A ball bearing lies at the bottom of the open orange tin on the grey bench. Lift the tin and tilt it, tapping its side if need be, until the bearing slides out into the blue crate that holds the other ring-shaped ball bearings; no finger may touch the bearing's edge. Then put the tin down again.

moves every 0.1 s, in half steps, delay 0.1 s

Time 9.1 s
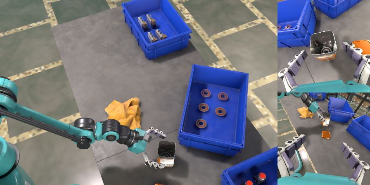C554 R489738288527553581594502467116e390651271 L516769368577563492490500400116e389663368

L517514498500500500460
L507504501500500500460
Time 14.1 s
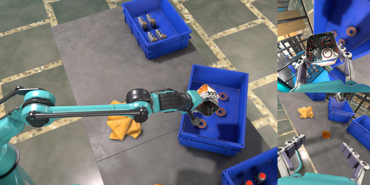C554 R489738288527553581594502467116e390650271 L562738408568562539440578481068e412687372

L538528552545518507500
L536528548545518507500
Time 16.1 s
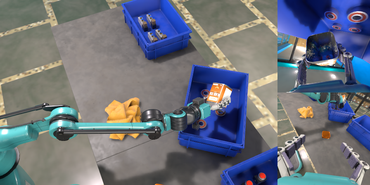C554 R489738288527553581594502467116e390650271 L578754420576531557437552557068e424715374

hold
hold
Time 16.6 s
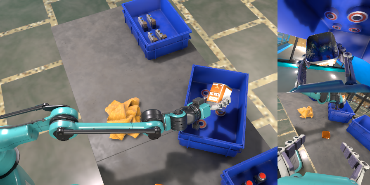C554 R489738288527553581594502467116e390651271 L578754420576531557437552557068e424715374

L467446513465486493500
L457442507461484492500
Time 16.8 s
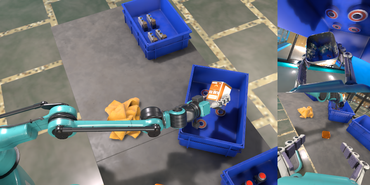C554 R489738288527553581594502467116e390651271 L576751422576534556436556552068e423711374

L447444499457482490500
L439448490457482490500
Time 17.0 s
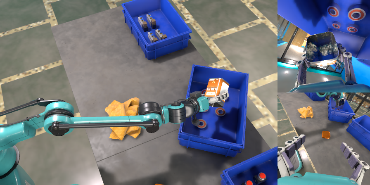C554 R489738288527552581594502467116e390650271 L573747422574538555435563543068e421706375

L431452484456480491500
L427456476456480491500
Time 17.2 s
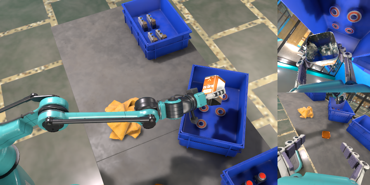C554 R489738288527552581594502467116e390651271 L569743422572543554435570531068e418698375

L427458471455480490500
L423462465455482490500
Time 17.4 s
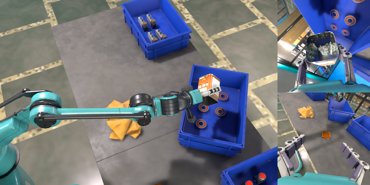C554 R489738288527552581594502467116e390651271 L563739420570548553436574519068e414690374

L423466463455482490500
L421472458455482490500
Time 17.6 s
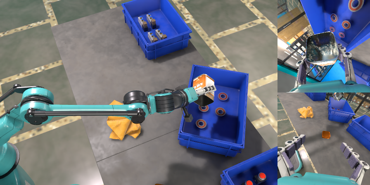C554 R489738288527552581594502467116e390651271 L558736417569552550437578506068e409683373

L422476457455482490500
L423480453456482491500
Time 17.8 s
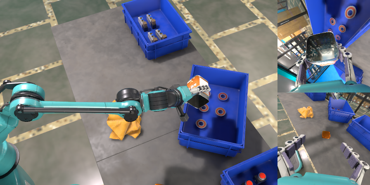C554 R489738288527552581594502467116e390651271 L551734414568556546440579493068e404676373

L424484451456482491500
L424490448456482491500
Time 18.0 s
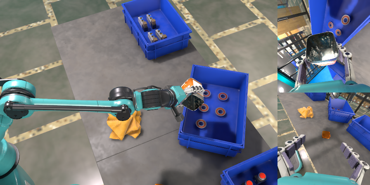C554 R489738288527552581594502467116e390651271 L545733411568560542443579479068e398671372

L425496447455482490500
L427504443455482490500
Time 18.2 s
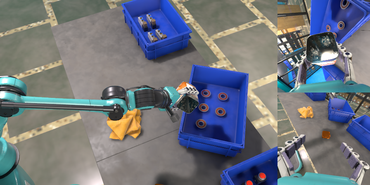C554 R489738288527552581594502467116e390651271 L539732406567563538446577467068e393666371

L430510443453482492500
L434516441453482492500
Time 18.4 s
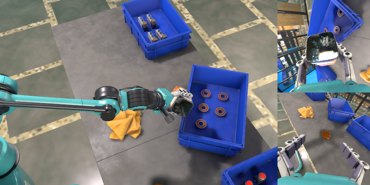C554 R489738288527552581594502467116e390651271 L533732402567566533450574455068e388662370

L438520439453482492500
L442526437455482490500
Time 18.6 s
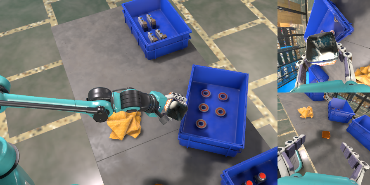C554 R488738288527552581594502467116e391651271 L528734397567568528455568443068e384660370

L446530435455482490500
L452536437455484490500
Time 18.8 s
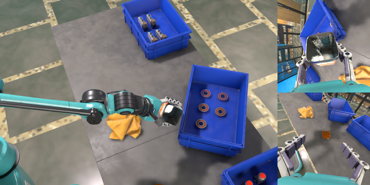C554 R489738288527553581594502467116e391651271 L523736392568570523460561432068e380658369

L460540438455484490500
L470546441455484490500
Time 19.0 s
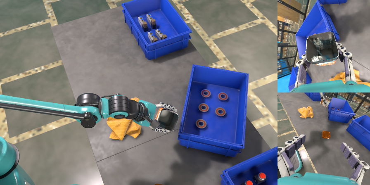C554 R488738288527553581594502467116e391651271 L519739387569570517465553423068e377656368

L479552443453484492500
L487558445453484492500
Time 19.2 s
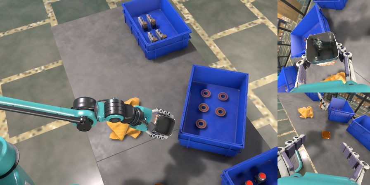C554 R488738288527553581594502467116e391651271 L517743382571570512470544415068e376656368

L495564448455484490500
L504576452456484491500
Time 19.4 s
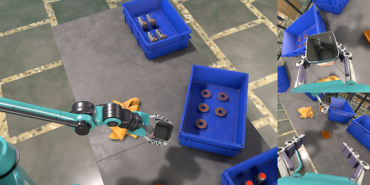C554 R489738288527553581594502467116e391651271 L516748377572569506476533409068e377656368

L513584457456484491500
L519586466461486492500
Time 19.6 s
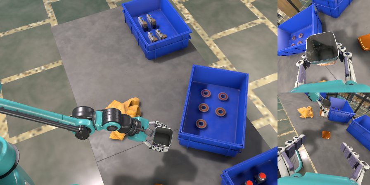C554 R489738288527553581594502467116e390651271 L516754373574567500481522404068e380658368

L517580475468488493500
L512564484478492496500
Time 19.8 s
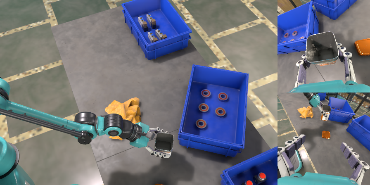C554 R489738288527553581594502467116e390651271 L518761370576565496486511402068e386661368

L506546489484494498500
L502528494
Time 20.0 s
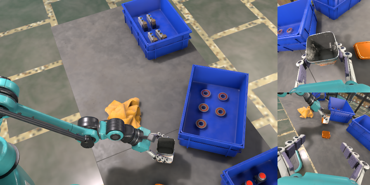C554 R489738288527553581594502467116e390651271 L519768368577563493489503401068e391665368

L500514497496498499540
L497504500500500500540
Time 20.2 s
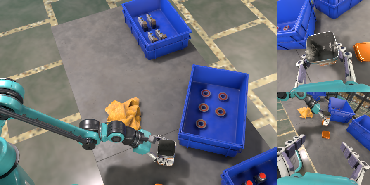C554 R489738288527553581594502467116e390651271 L520771367577563492490500401068e394667368

L497498500500500500540
L496496502500500500540
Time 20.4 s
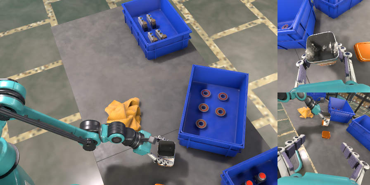C554 R489738288527553581594502467116e390651271 L520772367578563492490499400073e394667368

L497496500500500500524
hold
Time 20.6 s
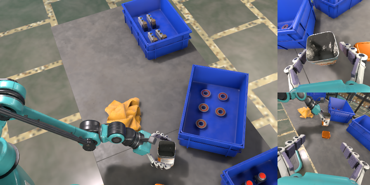C554 R488738288527553581594502467116e390651271 L520772367577563492490500401108e394667368

L499496502
hold
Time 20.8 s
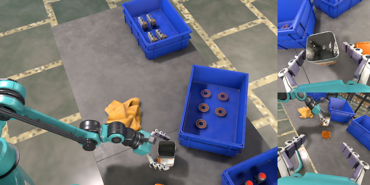C554 R488738288527553581594502467116e390651271 L520772367577563492490500401116e394667368

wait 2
L488484503
L475470503
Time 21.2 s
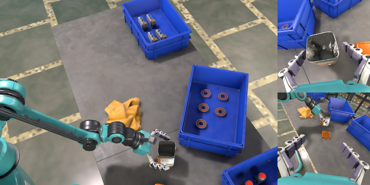C554 R489738288527553581594502467116e390651271 L520772367577563492490500401116e394667368

L458450505
L442432506
